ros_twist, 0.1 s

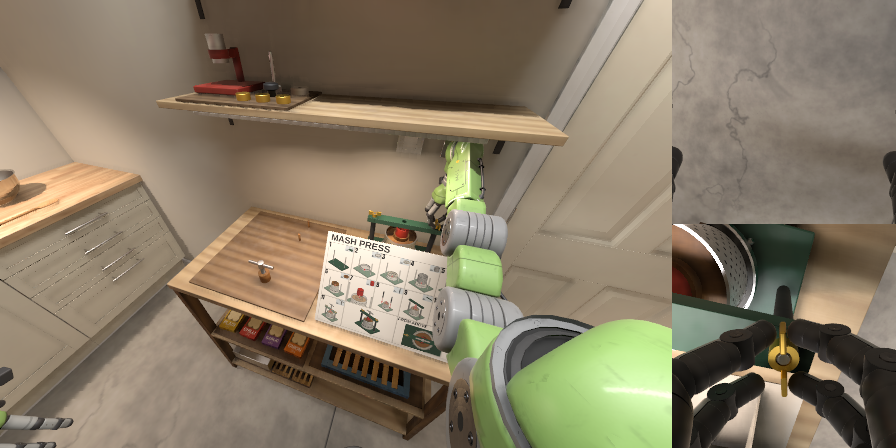R 570 -580 1068, 0 0 -100, -39 -92 0, 6, tips 18 -12 146, 18 10 147, -18 10 147, -18 -21 147. L 421 539 957, 27 6 -96, -49 -85 -19, 126, tips 18 74 147, 18 -74 147, -18 -74 147, -18 74 147. Base. Head -20 39. Camera 114 -30 1562, 73 -26 -63, -34 -94 0

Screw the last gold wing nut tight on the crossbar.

right_twist: {linear: {x: 0.000, y: 0.000, z: 0.000}, angular: {x: 0.00, y: 0.00, z: -1.48}}
right_gripper: {position: 0.000}
right_thumb: {thumb_x: 0.000, thumb_y: 0.014, thumb_z: 0.000}
right_index: {index_x: 0.000, index_y: -0.017, index_z: 0.000}
right_middle: {middle_x: 0.000, middle_y: -0.018, middle_z: 0.000}
right_ring: {ring_x: 0.000, ring_y: 0.014, ring_z: 0.000}
left_twist: {linear: {x: 0.000, y: 0.000, z: 0.000}, angular: {x: 0.00, y: 0.00, z: 0.00}}
left_gripper: {position: 0.126}
left_thumb: {thumb_x: 0.000, thumb_y: 0.000, thumb_z: 0.000}
left_index: {index_x: 0.000, index_y: 0.000, index_z: 0.000}
left_middle: {middle_x: 0.000, middle_y: 0.000, middle_z: 0.000}
left_ring: {ring_x: 0.000, ring_y: 0.000, ring_z: 0.000}
cmd_vel: {linear: {x: 0.000, y: 0.000}, angular: {z: 0.00}}
head: {pan: 0.00, tilt: 0.00}
